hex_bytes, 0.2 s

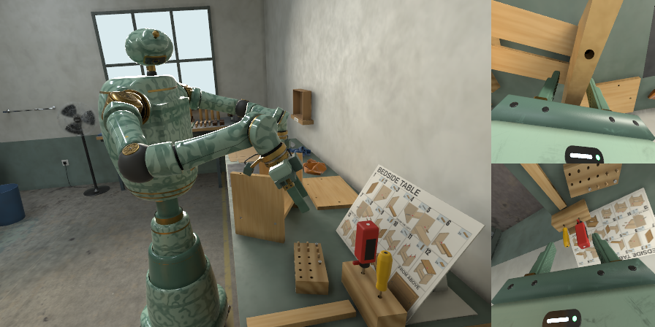R 123 318 623, 49 87 -8, 16 0 99, 70. L 130 415 1178, -1 100 -1, 40 1 92, 50. Base. Camera 1443, -2 32 95, 100 7 0

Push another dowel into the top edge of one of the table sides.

84384F86A7F180E61C5DB7F77FE6BA8008008008C0800800800
